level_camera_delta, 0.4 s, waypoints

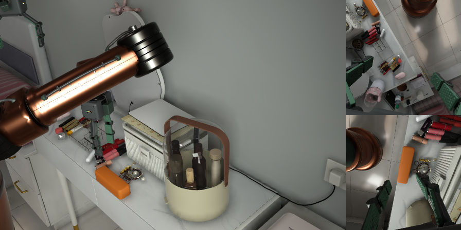R -277 732 1058, 0 100 -1, 37 1 93, 66. L -568 460 1295, 0 100 0, -100 0 5, 138. Camera 929, -3 51 86, 100 6 0

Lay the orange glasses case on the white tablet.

R499633510501552500500 L500500500
